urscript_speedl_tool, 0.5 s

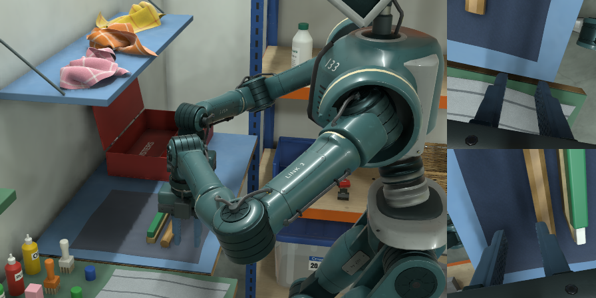R -76 746 1321, -1 100 -1, -98 -1 18, 32. L -76 731 1112, -1 100 0, 98 1 -19, 32. Base. Camera 799, 0 42 91, 100 0 0

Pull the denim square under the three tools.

speedl(in_tool([-0.083, -0.052, 0.013, 0.00, 0.00, 0.00]), a=5) # right
rq_move(180) # right
speedl(in_tool([0.060, -0.006, 0.049, 0.00, 0.00, 0.00]), a=5) # left
rq_move(181) # left
set_base([0.000, 0.000, 0.000])
